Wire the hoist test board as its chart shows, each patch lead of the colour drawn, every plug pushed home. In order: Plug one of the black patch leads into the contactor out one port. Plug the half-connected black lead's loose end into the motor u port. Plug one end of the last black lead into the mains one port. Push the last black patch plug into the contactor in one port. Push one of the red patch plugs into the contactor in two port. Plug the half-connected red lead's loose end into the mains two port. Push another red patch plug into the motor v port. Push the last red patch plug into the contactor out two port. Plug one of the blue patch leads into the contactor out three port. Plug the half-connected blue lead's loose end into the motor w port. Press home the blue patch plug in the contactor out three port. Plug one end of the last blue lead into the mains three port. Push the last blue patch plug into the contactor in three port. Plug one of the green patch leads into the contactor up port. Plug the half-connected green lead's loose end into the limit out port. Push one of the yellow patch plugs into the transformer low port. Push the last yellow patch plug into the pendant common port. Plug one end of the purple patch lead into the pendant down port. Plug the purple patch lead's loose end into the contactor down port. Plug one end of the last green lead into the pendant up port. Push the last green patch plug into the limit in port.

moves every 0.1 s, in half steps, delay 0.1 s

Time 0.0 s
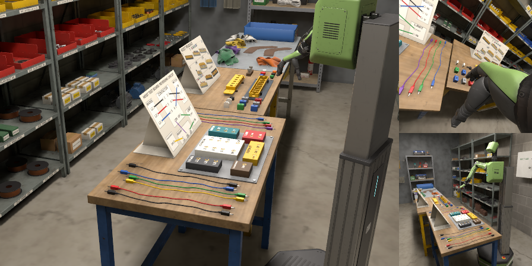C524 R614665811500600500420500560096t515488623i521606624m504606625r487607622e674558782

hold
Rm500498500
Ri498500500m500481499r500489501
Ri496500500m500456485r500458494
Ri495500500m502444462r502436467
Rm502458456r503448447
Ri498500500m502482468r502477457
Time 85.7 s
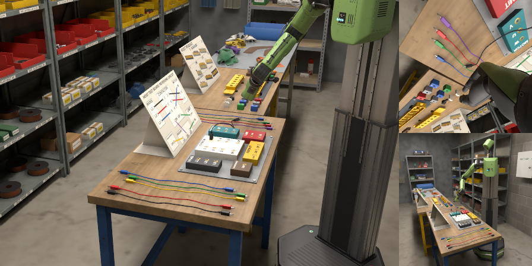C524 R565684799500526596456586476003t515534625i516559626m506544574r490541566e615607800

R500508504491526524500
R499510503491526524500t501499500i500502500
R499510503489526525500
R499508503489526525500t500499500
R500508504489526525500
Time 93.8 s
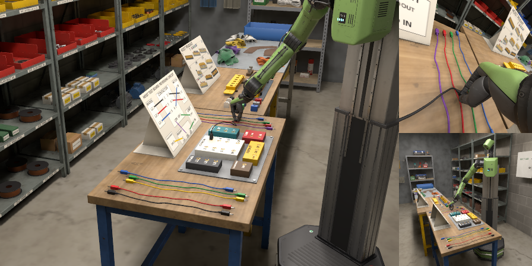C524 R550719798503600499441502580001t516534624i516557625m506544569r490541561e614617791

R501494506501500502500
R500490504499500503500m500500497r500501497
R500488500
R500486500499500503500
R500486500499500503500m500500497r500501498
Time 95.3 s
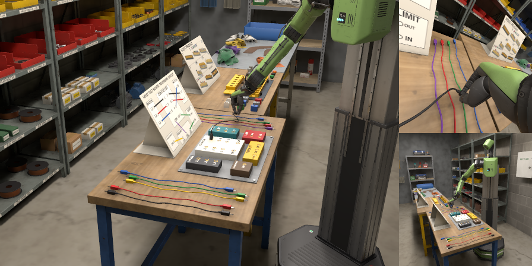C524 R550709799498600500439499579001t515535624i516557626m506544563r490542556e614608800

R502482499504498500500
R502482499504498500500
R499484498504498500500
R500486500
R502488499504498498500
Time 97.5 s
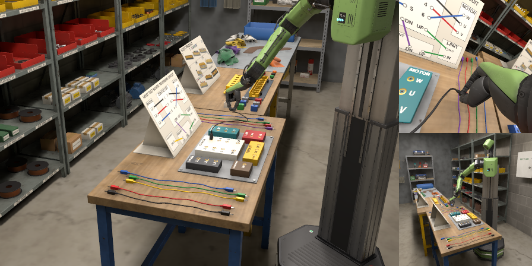C524 R542697778498600491414503551001t515535624i516557626m506544563r490542556e608599804

R493484452492478502500
R493482452492476502500
R495482452492476502500
R498482453492478502500
R500480453492478502500
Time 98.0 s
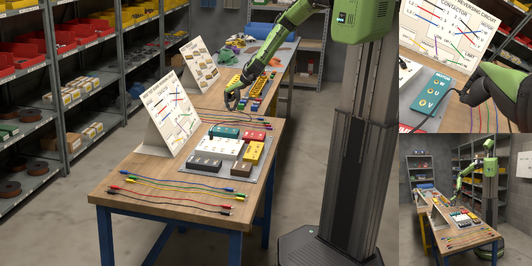C524 R541693765499599483405505532001t515535624i516557626m506544563r490542556e606597805

R500478453490478502500
R500480453491476504500
R502480453493476503500
R505478454493478503500
R507476453491478504500
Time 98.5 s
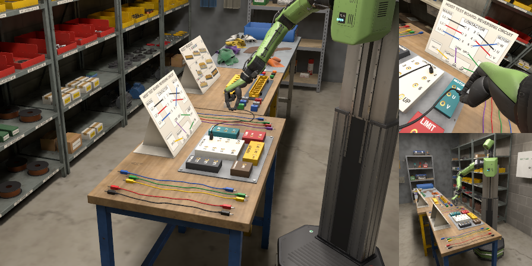C524 R541687753501597476401503511001t515535624i516557626m506544563r490542556e604594806

R508476455491478504500
R508478456491478504500
R509480463493480503500
R510482469495484503500
R509486476496488502500
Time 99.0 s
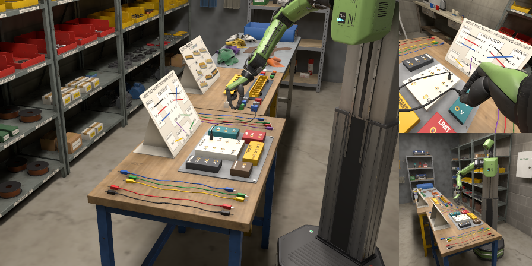C524 R543681742503595470400501492001t515535624i516557626m506544563r490542556e601592806

R505490482496492502500
R503496492
hold
hold
hold
hold
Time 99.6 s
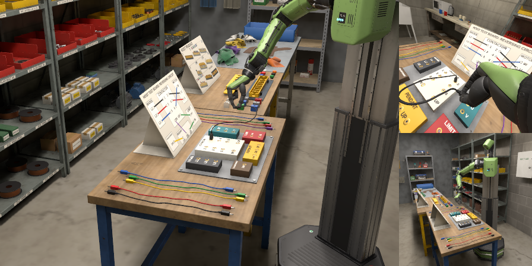C524 R544680739504595468401500487001t515535624i516557626m506544563r490542556e601592806

R500504500
R500518500e500518500
R500534500e498532501
R499544498e498544501
R499540498e496540500
R499530498e496530500
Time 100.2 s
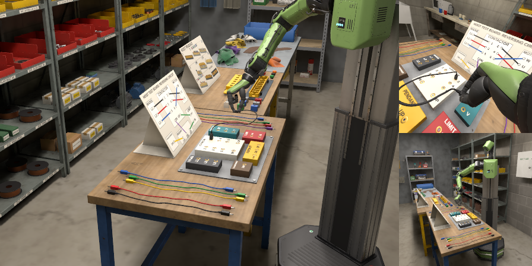C524 R544687739504595468401500488001t515535624i516557626m506544563r490542556e602600806

hold
hold
hold
hold
hold
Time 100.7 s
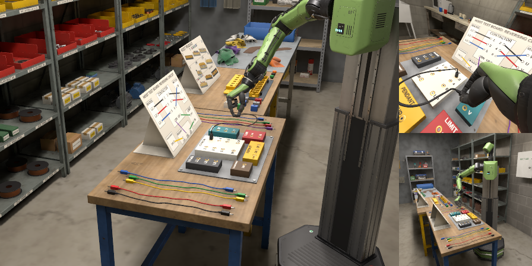C524 R544690739504595468401500488001t515535624i516557626m506544563r490542556e601602806

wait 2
R502500499500498500500
R501500502500494500500
R501502502501492502500
R501500502501492502500
R498498501501494502500
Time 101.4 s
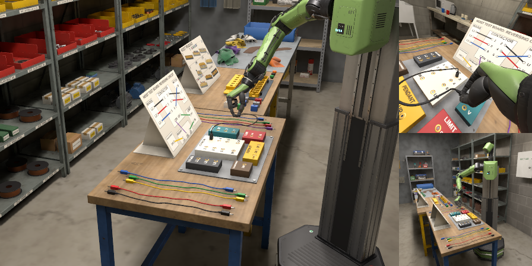C524 R544690739504595469401499484001t515535624i516557626m506544563r490542556e601601806

R497498499501494502500
R498500501503492503500
R501502506503490503500
R507510519503484501500
R512516532502478499500
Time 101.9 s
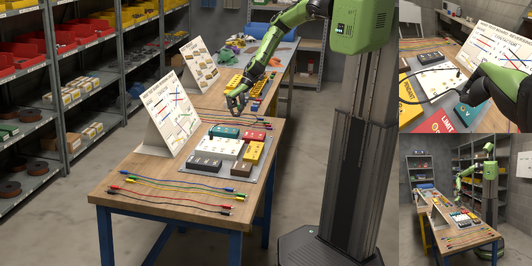C524 R544690740505596471403498476001t515535624i516557626m506544563r490542556e599599807

R519520542504472498500
R524520546504470498500
R528518551503468497500
R530514555501468497500
R531512558501468497500
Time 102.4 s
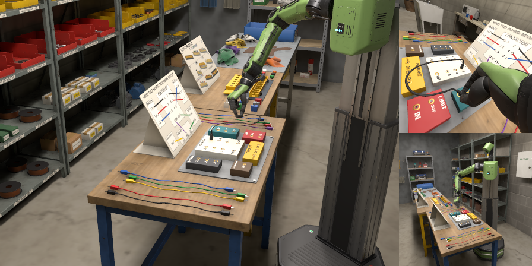C524 R550695752513596476413500451001t515535624i516557626m506544563r490542556e596592808

R533510562501468497500
R534508564502470499500
R534508564503472501500
R529516557507480506500
R525524548511490510500
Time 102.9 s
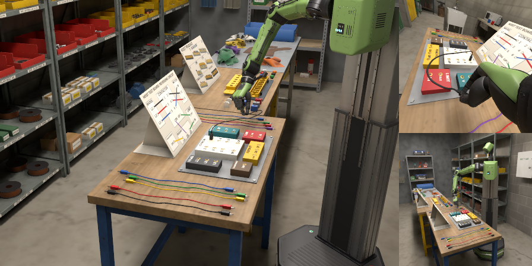C524 R559698769519596482429501430001t515535624i516557626m506544563r490542556e597589810

R517532532515502513500
R509538515518512516500
R505540502518516516500
R505540497517518514500
R507540497514518511500
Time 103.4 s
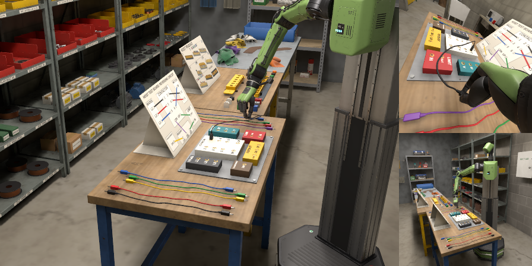C524 R562708775507600495425502434001t515535624i516557626m506544563r490542556e608598810

R506542495511516510500
R506538495509512509500
R506532495508508507500
R505524496504504505500
R503518497502502504500
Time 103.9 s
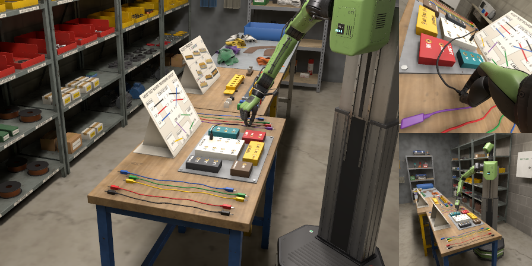C524 R563717774499600504418501443001t515535624i516557626m506544563r490542556e619609806

R501510497
hold
hold
hold
hold
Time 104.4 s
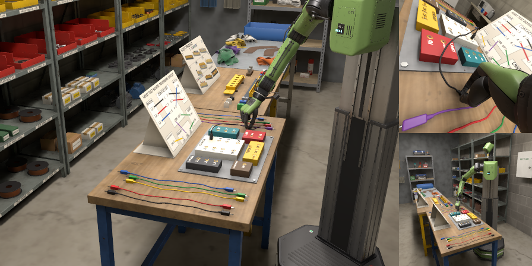C524 R563719774498600504417500444001t514535624i516557626m506544563r490542556e620611805

Rt503518494i503482493m500501499r500501500
R500498500t501506498i501494498m500500499r500501500
R500494500t500499500i500501500m500499500r500499500
R498490501499500498500t500498500i500502500m500499501r500499500
R498486501499498498500t500497500i500502500
R498484501501498497500t500496500i500503500
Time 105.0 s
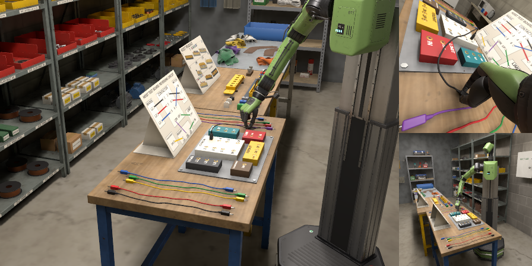C524 R563718774499600504417501444004t515533624i516560626m507544564r490542556e618609806

R496480502500496496500t500493500i499507499m500501503r500499504
R498476501500496496500t500495500m500500504r500499505
R498476501499496494500t500498500r500499505
R497476499497496495500i500501500m500499507r500499506
R499478498497494495500r500499505
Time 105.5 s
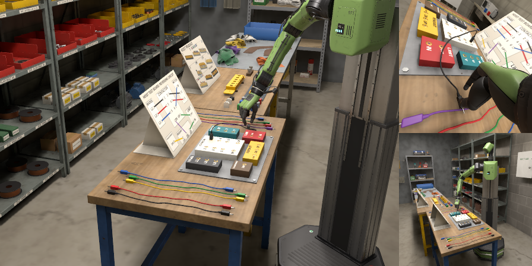C524 R562712774503600504419505441014t515527624i515567625m507544568r490541561e612601809

R501478497499492494500m500500505
R501478497499492494500r500500502
R502478495499492494500
R508484494502490495500
R518490496505488497500
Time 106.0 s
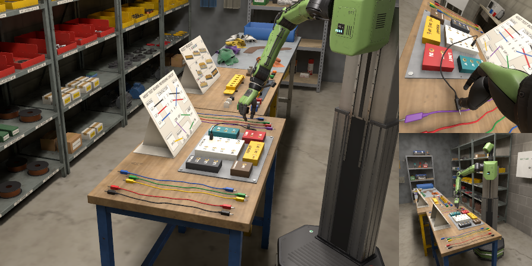C524 R563707773509600503424508435013t515527624i515566625m507543573r490540566e605593811

R528498498509486500500m499500501
R533504500515484504500
R537508503519482507500m500500501
R539510504519482509500
R541510503521480508500
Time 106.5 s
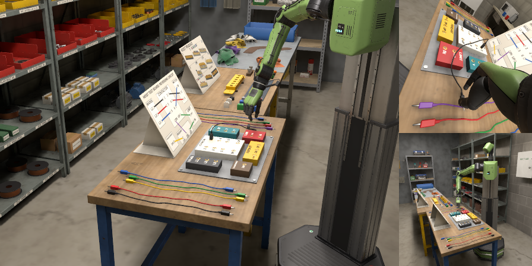C524 R570708774505599516434515427013t515527624i515566625m506543574r490540566e609594812

R543510502523480507500
R545510501524480504500
R545508501524480504500
R545506501523478502500
R546504499525478502500
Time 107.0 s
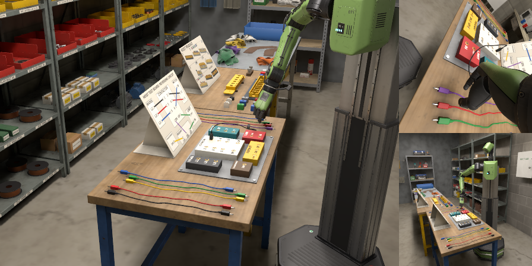C524 R581710775494593536447528420013t515527624i515566625m507543574r490540566e622598811

R547502498524478500500
R547500496525476497500
R548498495524476495500
R548496493523476494500
R547494492523476492500
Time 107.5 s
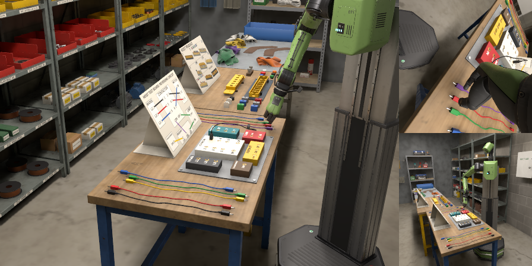C524 R593710775486583554465546419013t515527624i515566625m507543574r490540566e635603808

R546494490520476491500
R541492490516478492500
R533492491514482491500
R525494493510488493500
R519496493506492495500
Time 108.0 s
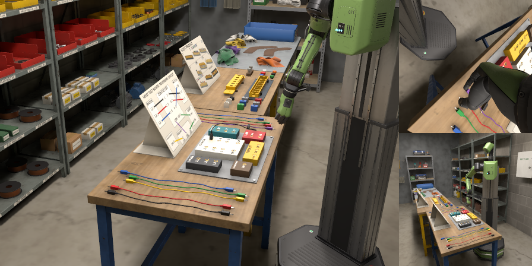C524 R603708773480575563484561422013t515527624i515566625m507543574r490540566e646607804

R511498495505496496500
R504500498502498499500
hold
hold
B500500501
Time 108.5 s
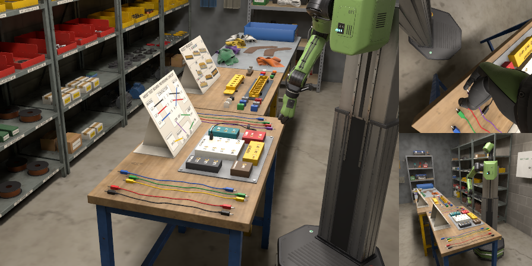C524 R604708772479574564487563423013t515527624i515566625m507543574r490540566e647608803

B498500509
B495500523
B492500539
B489500552
R499500498 B487499562
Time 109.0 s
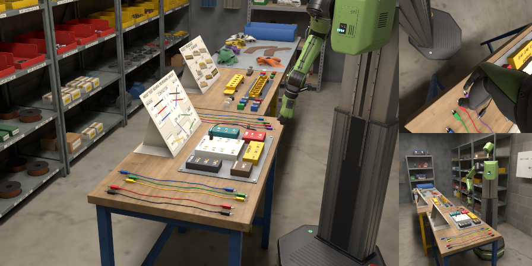C524 R601708768474574562494563422013t515527624i515566625m507543574r490540566e640608803

B486499567
B486499569
B487499567
B488499562
B490499551
